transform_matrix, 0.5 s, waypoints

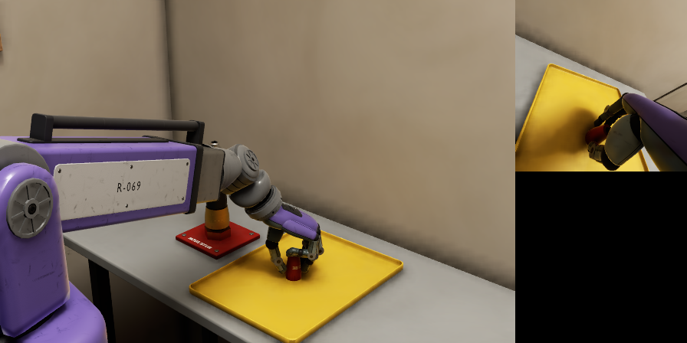R 625 180 830, -1 1 -100, 92 -39 -1, 24, tips 15 25 122, 24 65 123, 6 63 123, -8 31 78, -18 32 70. Base. Camera -109 -681 1483, 56 73 -39, 79 -61 -1
matrix: 0.392 0.920 -0.006 0.625 0.920 -0.392 0.007 0.180 0.004 -0.009 -1.000 0.830; gripper: 0.024; thumb: 0.015 0.025 0.122; index: 0.024 0.065 0.123; middle: 0.006 0.063 0.123; ring: -0.008 0.031 0.078; little: -0.018 0.032 0.070
base: 0.000 0.000 0.000

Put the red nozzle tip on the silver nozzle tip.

matrix: 0.211 0.978 -0.005 0.626 0.978 -0.211 0.003 0.182 0.002 -0.005 -1.000 0.870; gripper: 0.005; thumb: 0.015 0.038 0.119; index: 0.023 0.058 0.122; middle: 0.006 0.057 0.120; ring: -0.008 0.030 0.071; little: -0.016 0.031 0.063
